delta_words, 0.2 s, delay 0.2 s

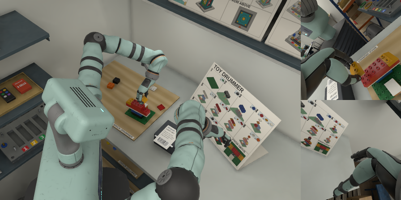R 215 815 564, 0 100 0, 100 0 10, 81, tips 13 -10 103, 18 89 104, 3 90 105. L -25 986 937, -1 100 0, 55 1 83, 26, tips 13 -19 104, 18 -57 105, 3 -58 105. Base. Camera 1140, 1 73 69, 100 -1 0

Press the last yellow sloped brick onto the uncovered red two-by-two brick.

R right 0 tipaway 0 L right 15 down 50 near 9 cw 1 close 15t502478493i499516495m500508497 B500500500
